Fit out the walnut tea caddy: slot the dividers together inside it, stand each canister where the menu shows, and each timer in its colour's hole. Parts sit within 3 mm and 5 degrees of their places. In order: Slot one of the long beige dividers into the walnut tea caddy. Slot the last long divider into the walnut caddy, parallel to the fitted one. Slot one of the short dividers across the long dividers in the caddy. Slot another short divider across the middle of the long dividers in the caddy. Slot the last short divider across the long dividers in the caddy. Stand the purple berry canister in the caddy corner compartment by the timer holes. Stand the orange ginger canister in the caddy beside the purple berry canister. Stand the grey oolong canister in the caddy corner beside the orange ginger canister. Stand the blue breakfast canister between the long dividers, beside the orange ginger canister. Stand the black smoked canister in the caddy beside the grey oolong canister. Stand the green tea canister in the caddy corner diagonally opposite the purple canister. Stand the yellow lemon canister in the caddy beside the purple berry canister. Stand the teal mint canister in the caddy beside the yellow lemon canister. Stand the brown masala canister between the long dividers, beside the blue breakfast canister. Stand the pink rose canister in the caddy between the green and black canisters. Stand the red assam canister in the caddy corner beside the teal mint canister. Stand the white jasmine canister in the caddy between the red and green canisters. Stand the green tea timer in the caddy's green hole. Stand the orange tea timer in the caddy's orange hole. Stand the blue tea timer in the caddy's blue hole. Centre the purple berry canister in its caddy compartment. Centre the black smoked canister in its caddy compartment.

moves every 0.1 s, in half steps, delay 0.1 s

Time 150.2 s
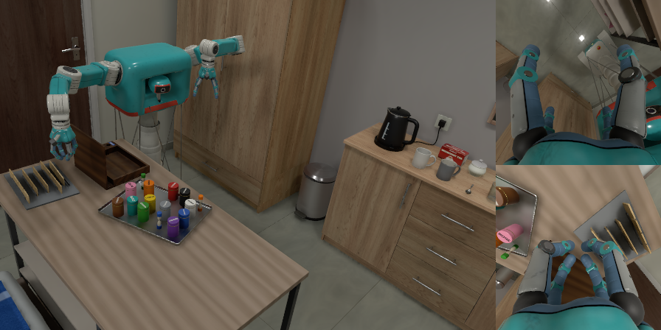C531 R346714594500600500422500563020t500483623i516500623m500516623r484500623e328664664 L468688732499600500432500426126t500573623i573500623m500427623r427500623e498645798

R409536510500462500500
R407538512500462500500
R409540514500462500500
R409544516500462500500
R412548518500464500500
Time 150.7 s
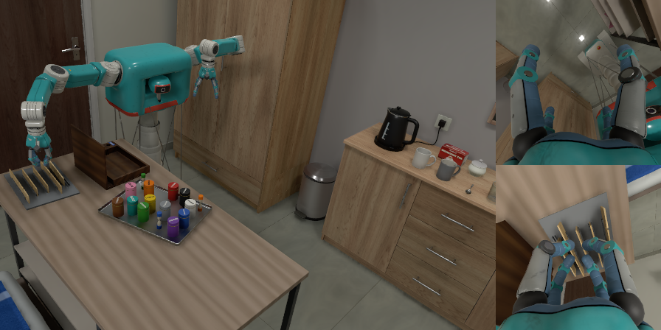C531 R322726597500600500405500532021t500483623i517500623m500517623r483500623e314666669 L468688732499600500432500426126t500573623i573500623m500427623r427500623e498645798

R412554518500464500500
R416560517500466498500
R423564516500474500500
R437560514500482500500
R461546509
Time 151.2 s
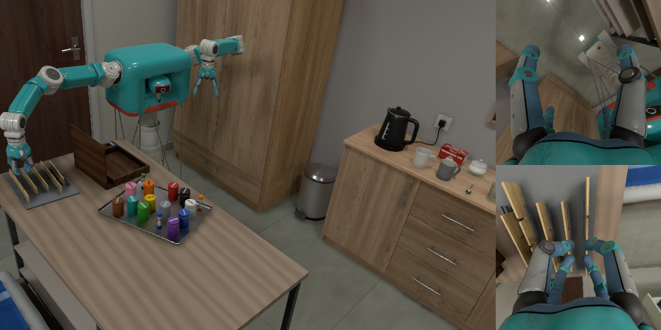C531 R301742601500600500400500506021t500483623i517500623m500517623r483500623e308671671 L468688732499600500432500426126t500573623i573500623m500427623r427500623e498645798

R478528505
R490512503
R496504503
hold
hold
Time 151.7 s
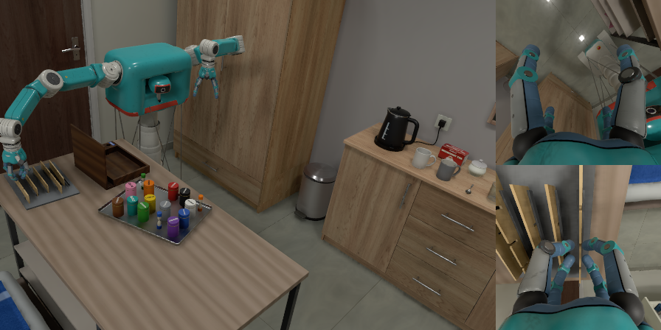C531 R298747602500600500400500505021t500483623i517500623m500517623r483500623e308674671 L468688732499600500432500426126t500573623i573500623m500427623r427500623e498645798

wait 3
R498498500
hold
R496506503
R494514503498498500500
R494524503
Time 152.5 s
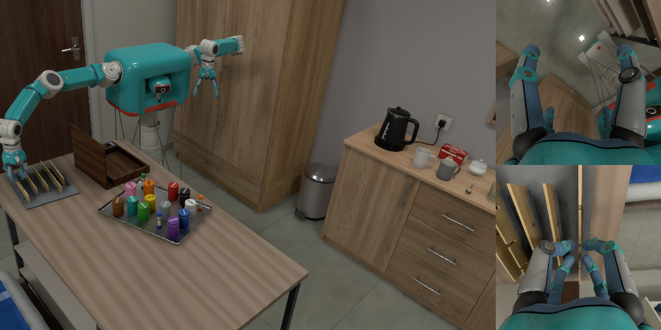C531 R298748602500600500400500505021t500483623i517500623m500517623r483500623e308674671 L468688732499600500432500426126t500573623i573500623m500427623r427500623e498645798

R494530503t500505500i496500500m500496500r504500500e507512495
R496526501t500506500
R500516500t500506500i495500500m500495500r505500500
R498508500t500506500i495500500m500495500r505500500
Rt500506500i495500500m500495500r505500500
